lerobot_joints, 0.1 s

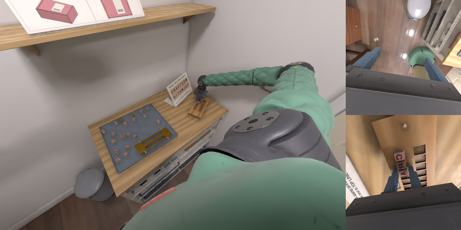R joints 35 81 -63 92 81 -62 78, 593 -727 44, 0 0 -100, -92 -39 0, 27. L joints -9 83 3 128 80 -89 37, 522 505 285, 0 0 -100, 0 -100 0, 110. Torso joints 827. Base. Head -38 49. Camera 119 -50 782, 51 -40 -76, -62 -78 0
{"right_j1.pos": 34.5, "right_j2.pos": 81.3, "right_j3.pos": -62.8, "right_j4.pos": 91.7, "right_j5.pos": 81.2, "right_j6.pos": -62.4, "right_j7.pos": 77.6, "right_grip.pos": 24, "left_j1.pos": -8.7, "left_j2.pos": 82.8, "left_j3.pos": 2.6, "left_j4.pos": 128.0, "left_j5.pos": 80.4, "left_j6.pos": -89.5, "left_j7.pos": 37.4, "left_grip.pos": 100, "t1.pos": 826.8, "forward.pos": 0.0, "left.pos": 0.0, "turn_left.pos": 0.0, "pan.pos": -38.5, "tilt.pos": 49.4}

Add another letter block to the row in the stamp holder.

{"right_j1.pos": 34.7, "right_j2.pos": 81.8, "right_j3.pos": -62.5, "right_j4.pos": 92.4, "right_j5.pos": 81.4, "right_j6.pos": -63.0, "right_j7.pos": 77.8, "right_grip.pos": 24, "left_j1.pos": -8.8, "left_j2.pos": 82.8, "left_j3.pos": 2.7, "left_j4.pos": 128.0, "left_j5.pos": 80.4, "left_j6.pos": -89.5, "left_j7.pos": 37.4, "left_grip.pos": 100, "t1.pos": 826.9, "forward.pos": 0.0, "left.pos": 0.1, "turn_left.pos": 0.0, "pan.pos": -38.4, "tilt.pos": 49.4}
